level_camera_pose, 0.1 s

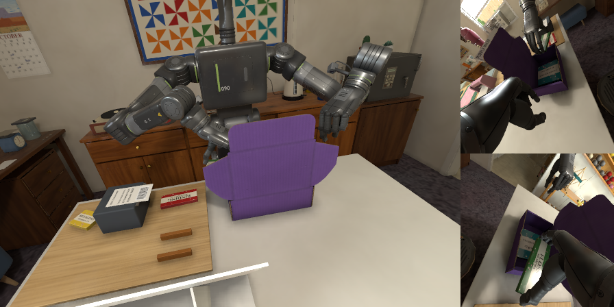R -38 335 543, 2 100 0, 99 -2 -14, 96, tips 14 -24 117, 21 115 119, 5 115 119, -12 114 117, -28 105 102. L 268 292 575, 0 100 0, 87 0 49, 14, tips 15 -27 125, 15 -67 125, 6 -43 74, -10 -40 66, -21 -39 60. Base. Camera 458, -5 49 87, 99 10 0
R490584386502600500599498486096t500500500i500500500m500500500r500500500l500500500 L567573394500600500587500549014t500500500i500500500m500500500r500500500l500500500 B500500500

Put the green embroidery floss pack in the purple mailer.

R503586388503600500600497498096t497504501i500491504m500496501r500493503l499502498 L567573394500600500587500549013t500499500m500500499r500500499l501500499
